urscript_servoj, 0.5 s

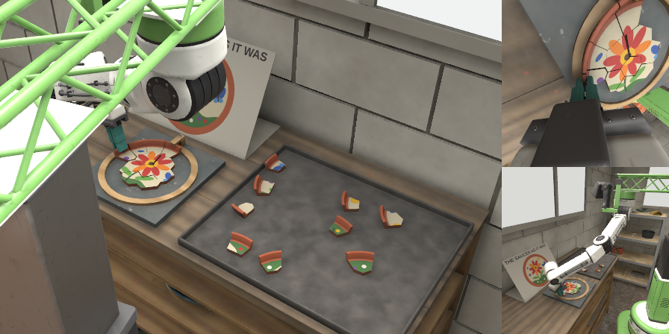R joints -79 69 109 47 -98 -76 54, 677 388 897, -11 -28 -95, -35 -89 30, 8. Torso joints 593. Base. Camera -504 -438 1970, 72 27 -63, 36 -93 1
servoj([-1.3837, 1.2126, 1.8998, 0.8117, -1.7161, -1.3344, 0.9470])
rq_move(234)
set_torso([0.593])
set_base([0.000, 0.000, 0.0000])

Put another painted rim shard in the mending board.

servoj([-1.3835, 1.2117, 1.8997, 0.8101, -1.7156, -1.3336, 0.9475])
rq_move(194)
set_base([0.000, 0.000, 0.0001])
